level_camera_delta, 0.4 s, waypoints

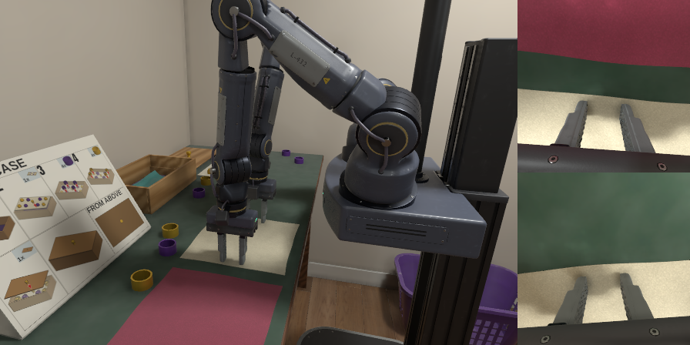R -2 449 919, 0 100 1, 97 0 -25, 37. L -55 449 702, 0 100 -1, -97 0 25, 37. Base. Camera 464, 1 32 95, 100 -2 0

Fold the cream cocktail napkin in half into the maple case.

R500503500 L500503500
